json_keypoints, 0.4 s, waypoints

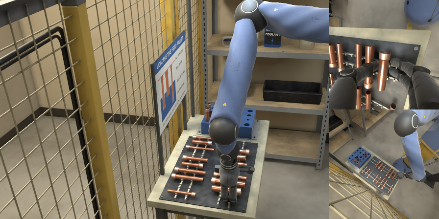R 619 -27 32, 11 -34 -93, -30 88 -36, 29, tips 0 -26 177, 15 25 178, -15 26 178. Base. Camera 140 1022 976, 52 -72 -46, -83 -55 -7
{"arm": {"points": [605.2, 14.5, 144.0, 626.1, -48.4, 41.0, 611.0, -4.9, 23.2], "thumb": [0.0, -26.4, 176.8], "index": [15.2, 25.4, 178.0], "middle": [-15.2, 25.6, 178.4]}, "base": [0.0, 0.0, 0.000]}

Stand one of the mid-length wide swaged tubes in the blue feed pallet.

{"arm": {"points": [605.2, 14.5, 144.0, 622.8, -39.0, 37.1, 614.3, -14.4, 27.1], "thumb": [0.0, -24.3, 176.1], "index": [15.2, 22.2, 178.1], "middle": [-15.2, 16.4, 178.4]}}
